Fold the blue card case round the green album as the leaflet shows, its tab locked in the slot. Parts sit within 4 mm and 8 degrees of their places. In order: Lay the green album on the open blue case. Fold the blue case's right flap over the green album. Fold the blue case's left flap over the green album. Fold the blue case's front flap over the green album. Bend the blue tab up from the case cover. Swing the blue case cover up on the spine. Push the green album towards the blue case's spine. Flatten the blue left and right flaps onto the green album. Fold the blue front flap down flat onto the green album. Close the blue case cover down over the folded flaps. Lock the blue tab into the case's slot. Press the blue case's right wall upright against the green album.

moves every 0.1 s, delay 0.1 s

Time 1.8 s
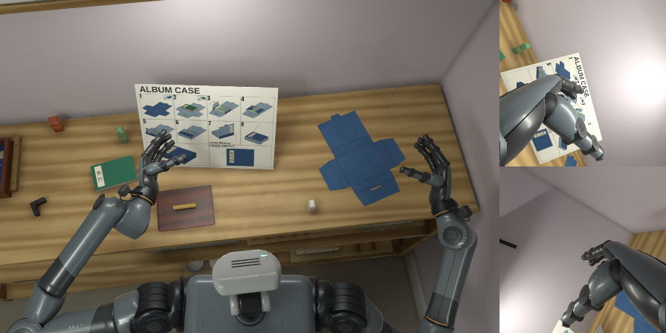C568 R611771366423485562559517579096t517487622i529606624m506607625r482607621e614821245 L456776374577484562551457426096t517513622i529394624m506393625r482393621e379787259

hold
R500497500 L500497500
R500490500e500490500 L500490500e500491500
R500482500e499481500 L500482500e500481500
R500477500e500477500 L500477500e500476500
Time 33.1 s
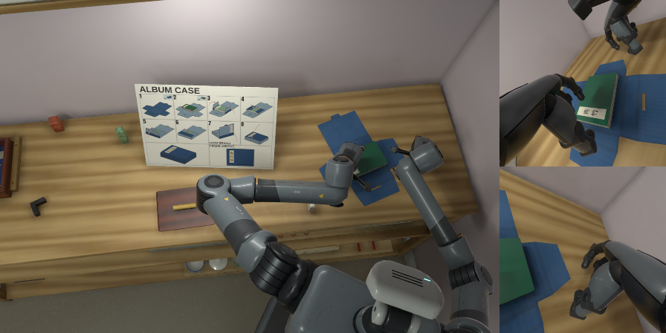C568 R638850398496600493549508587027t517516608i527576609m506544575r487540566e652812293 L587840388509599506452509413037t517490615i527418616m506456575r487460566e481796348

L493497496501518502500
L493498497502517502500
R500501500 L494500498501516502500
L498506501500514501500
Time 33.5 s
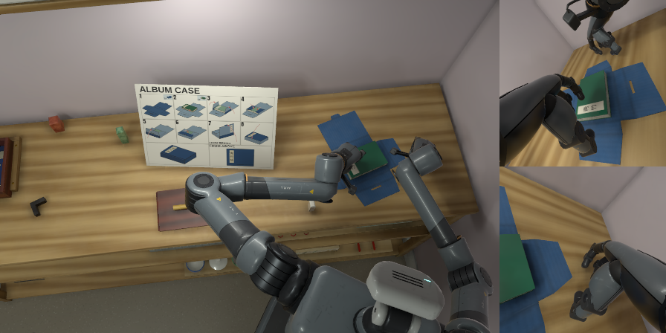C568 R638851398496600494549507587028t517515608i527577609m506544575r487540567e652813293 L584839386507600506430509429038t517491615i527417616m506456575r487460566e475788347

L501511504500512500500
L502512505500511500500
L501510505500509500500
L500505502500505500500
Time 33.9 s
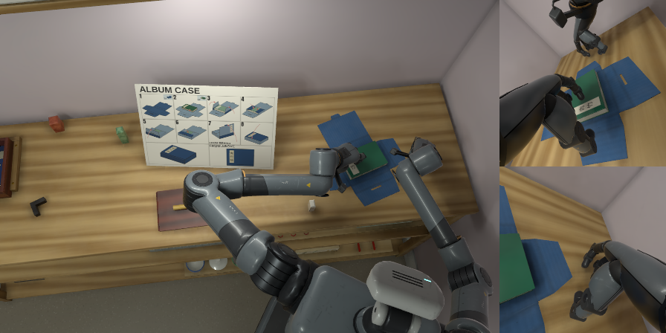C568 R638851398496600494549507587028t517515608i527577609m506544575r487540567e652813293 L584843387507600505418509443038t517491615i527417616m506456575r487460566e474786347

L500501500
hold
hold
R494502500 L501505496
R490505499 L502510493
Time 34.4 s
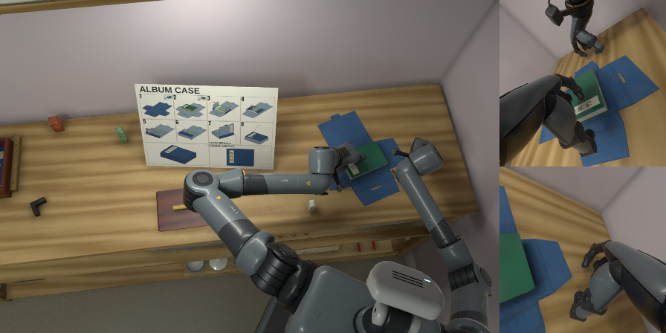C568 R638851398496600494549507587028t517515608i527577609m506544575r487540567e652813293 L584844388507600505417509445038t517491614i527417616m506456575r487460566e474785347

R492506499 L501510494
R497506500 L500507498
R500505500 L501505500
R501504500 L500504500
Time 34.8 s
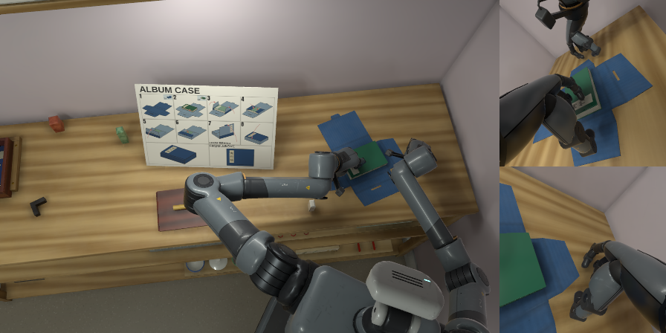C568 R635854398496600494549507587028t517515608i527577609m506544575r487540567e650814293 L585848386507600505417509445038t517491614i527417616m506456575r487460566e474788347

L499503499
hold
hold
R500502500 L500505500i500500501
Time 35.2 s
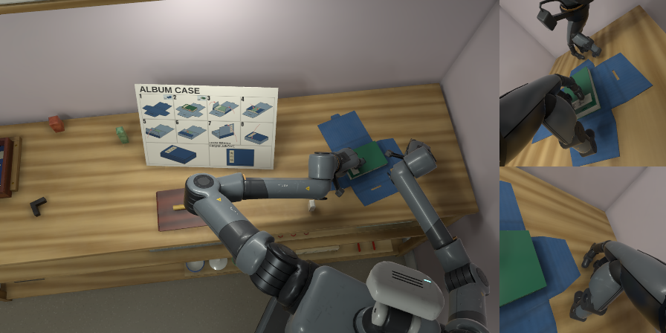C568 R635854398496600494549507587028t517515608i527577609m506544575r487540567e650814293 L585848386508600506417510445038t517491614i527417615m506456575r487460566e474789346

R500504500 L500506500
L499506499499500501500
hold
hold
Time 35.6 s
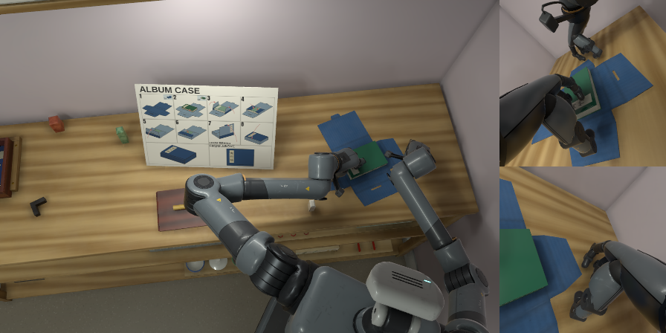C568 R635855398496600494549507587028t517515608i527577609m506544575r487540567e650815292 L585848386508599506417510445037t517491614i527417615m506456575r487460566e474789346

R501502500 Li500499502
R501504500 L499507499
hold
hold
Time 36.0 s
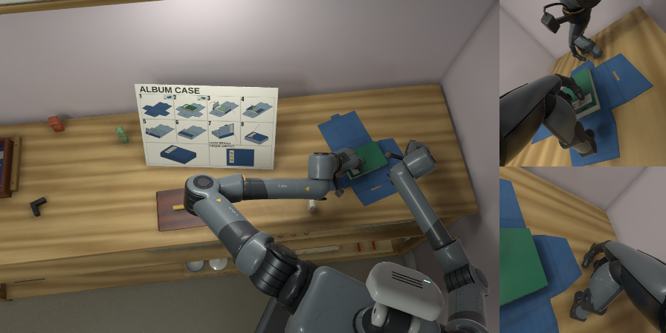C568 R635856398496600494549507587028t517515608i527577609m506544575r487540567e650815292 L585848386509599506417511445037t517491614i527417616m506456575r487460566e474789346

R498502499 L499508500i500499502
R496502499 L499509500
R495502498 Li500498502
R495502498
